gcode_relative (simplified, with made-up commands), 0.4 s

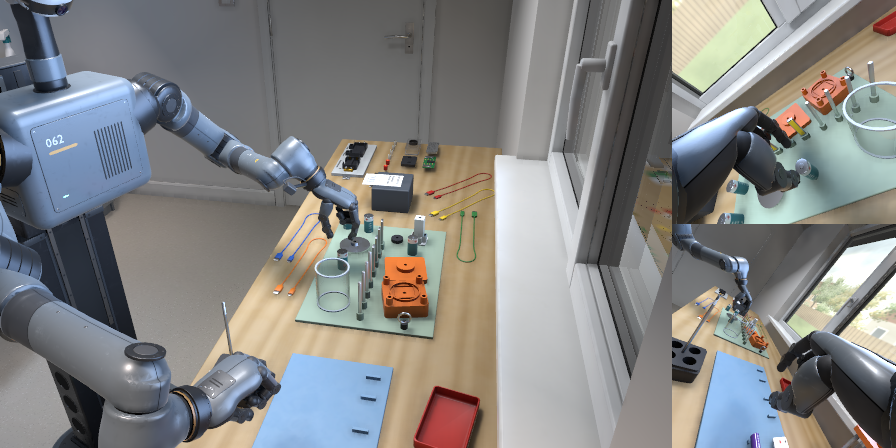R 694 -183 177, 4 49 -87, 8 86 50, 18, tips 17 23 123, 26 70 125, 6 44 75, -13 40 67. L 475 373 108, 3 0 -100, -88 -47 -3, 21, tips 17 -19 124, 26 -69 125, 6 -44 75, -13 -40 67. Base. Camera 1133 -595 797, -50 71 -49, 83 56 -3

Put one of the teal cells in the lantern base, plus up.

T1 G91 G1 X0.0 Y0.0 Z0.0 A0.0 B0.0 C0.0 S17.9
T2 G91 G1 X0.4 Y-0.2 Z-11.4 A0.0 B0.0 C0.0 S17.9
T2 M100 (thumb) -0.1 -0.6 -0.2
T2 M100 (index) -0.2 0.1 -0.2
T2 M100 (middle) 0.0 0.0 0.9
T2 M100 (ring) 0.0 0.0 0.4
